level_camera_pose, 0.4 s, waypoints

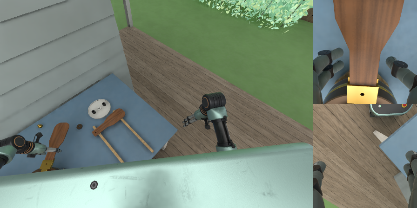R 238 671 266, 0 100 0, -99 0 -10, 126, tips 0 -75 146, 12 74 147, -12 74 147. L -628 779 123, -1 100 5, 100 1 3, 69, tips 0 44 145, 12 -42 147, -12 -43 146. Base. Camera 917, 0 87 50, 100 0 0
R559668317500600500401500490126t500500500i500500500m500500500 L343695281499600505600501503069t500500500i500500500m500500500 B500500500

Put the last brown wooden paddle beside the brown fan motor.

R560668317500600500401500489126 L346682283500600500599500490070 B500501500
